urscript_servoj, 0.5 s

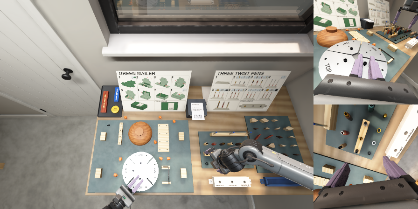R joints 20 66 -71 119 -55 -42 3, 219 -299 990, 0 0 -100, -86 -51 0, 94. L joints -49 6 -2 86 -40 26 149, 124 94 942, 70 -64 -31, -67 -74 0, 20. Torso joints 785. Base. Head 0 69. Camera 216 0 1812, 36 0 -93, 0 -100 0
servoj([0.3486, 1.1562, -1.2354, 2.0816, -0.9579, -0.7358, 0.0575]) # right
rq_move(0) # right
servoj([-0.8627, 0.1017, -0.0265, 1.4980, -0.7048, 0.4603, 2.5983]) # left
rq_move(202) # left
set_torso([0.785])
set_base([0.000, 0.000, 0.0000])
set_head([0.0009, 1.1998])

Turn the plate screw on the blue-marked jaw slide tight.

servoj([-0.9266, 0.0899, -0.0128, 1.6122, -0.6855, 0.3955, 2.5902]) # left
